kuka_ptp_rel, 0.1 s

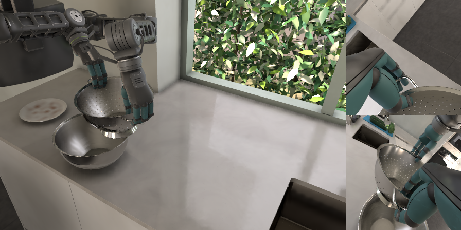R joints 115 5 -92 115 -110 99 -67, 394 97 264, 18 -1 -98, 98 -9 18, 24, tips 15 29 122, 20 68 125, 5 67 125, -12 70 122. L joints 97 18 -79 68 76 -89 43, 642 59 265, -27 1 -96, -96 9 27, 20, tips 15 -25 124, 20 -63 125, 4 -56 122, -12 -59 121. Torso joints 374. Base. Camera 1216 -301 712, -62 55 -55, 66 75 0

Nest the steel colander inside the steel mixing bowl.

R: PTP_REL {A1 0.06, A2 0.13, A3 -0.05, A4 0.21, A5 -0.09, A6 -0.05, A7 -0.14}
R: GRIP(8.2)
L: PTP_REL {A1 0.00, A2 -0.10, A3 0.01, A4 -0.10, A5 0.00, A6 0.03, A7 0.01}
L: GRIP(4.5)
SET_base({forward -18.7, left -5.4, turn_left -0.98})
